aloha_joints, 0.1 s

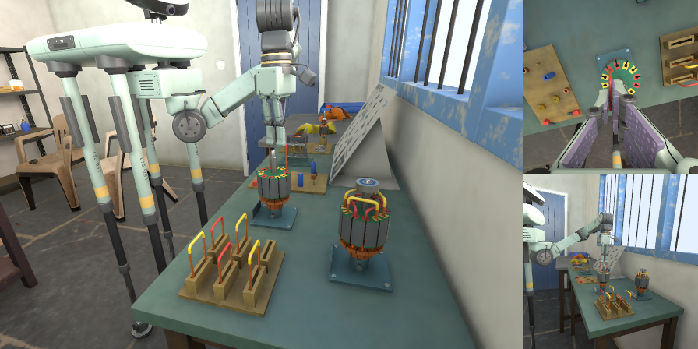R joints -38 117 69 105 58 100 -68, 611 -171 198, 0 -2 -100, -14 -99 2, 3. Torso joints 584. Base. Camera 822 -716 341, -40 84 -37, 91 41 -5
[-0.657, 2.039, 1.203, 1.835, 1.006, 1.741, -1.183, 0.02, 0.584, 0.000, 0.000, 0.000]

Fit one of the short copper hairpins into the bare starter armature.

[-0.661, 2.022, 1.223, 1.861, 1.022, 1.718, -1.191, 0.00, 0.584, 0.000, 0.000, 0.000]
